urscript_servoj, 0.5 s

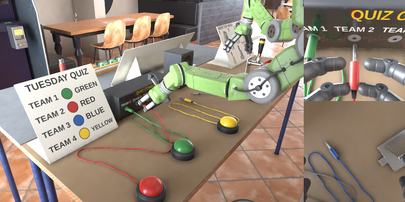R joints 43 6 55 53 135 137 -147, 469 -513 185, 15 3 -99, -57 -81 -11, 126, tips 18 -74 147, 18 74 147, -18 74 147, -18 -74 147. L joints -4 -34 60 61 10 -53 110, 565 172 52, 67 0 -74, 0 -100 0, 20, tips 18 18 131, 18 -18 131, -18 -12 131, -18 12 131. Torso joints 781. Base. Camera -78 876 546, 59 -68 -44, -75 -66 0
servoj([0.7433, 0.0963, 0.9559, 0.9214, 2.3605, 2.3965, -2.5616]) # right
rq_move(0) # right
set_thumb([0.018, -0.074, 0.147]) # right
set_index([0.018, 0.074, 0.147]) # right
set_middle([-0.018, 0.074, 0.147]) # right
set_ring([-0.018, -0.074, 0.147]) # right
servoj([-0.0783, -0.5856, 1.0414, 1.0615, 0.1676, -0.9183, 1.9195]) # left
rq_move(215) # left
set_thumb([0.018, 0.018, 0.131]) # left
set_index([0.018, -0.018, 0.131]) # left
set_middle([-0.018, -0.012, 0.131]) # left
set_ring([-0.018, 0.012, 0.131]) # left
set_torso([0.781])
set_base([0.000, 0.000, 0.0000])

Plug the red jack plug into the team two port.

servoj([-0.0740, -0.5608, 1.0362, 1.0432, 0.1737, -0.9192, 1.9125]) # left
rq_move(214) # left
set_thumb([0.018, 0.017, 0.130]) # left
set_middle([-0.018, 0.000, 0.123]) # left
set_ring([-0.018, 0.001, 0.124]) # left
set_base([0.000, 0.000, 0.0002])
